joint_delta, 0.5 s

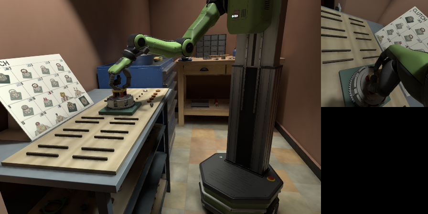R joints 45 4 58 -67 5, 718 -203 929, 0 0 -100, 99 -12 0, 5, tips 18 32 106, 20 59 108, 6 44 70, -10 41 62. Torso joints 761. Base. Camera 1145 552 1121, -62 -72 -31, -75 66 -5

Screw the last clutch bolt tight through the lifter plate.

R500501500500500495t496510497i503488496m500500499r500500500 B500500500
